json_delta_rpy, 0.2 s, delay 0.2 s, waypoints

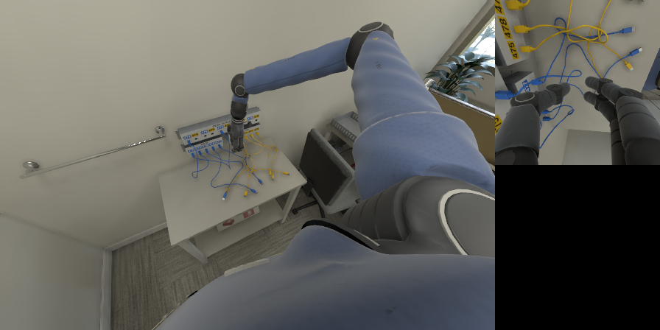R 772 -284 242, 9 12 -99, -99 9 -8, 25, tips 0 -25 177, 15 23 178, -15 23 178. Base. Head -27 51. Camera 125 -43 920, 56 -28 -78, -45 -89 0

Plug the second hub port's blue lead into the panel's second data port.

{"arm": {"position": {"x": -79.6, "y": -11.5, "z": -53.9}, "rotation": {"roll": -2.7, "pitch": 1.9, "yaw": 52.1}, "grip": 0.17, "thumb": {"thumb_x": 0.0, "thumb_y": 0.0, "thumb_z": 0.1}, "index": {"index_x": 0.0, "index_y": 0.1, "index_z": 0.5}, "middle": {"middle_x": 0.0, "middle_y": 1.2, "middle_z": -0.1}}, "base": {"forward": 0.1, "left": 0.1, "turn_left": 0.0}, "head": {"pan": 0.8, "tilt": -0.1}}
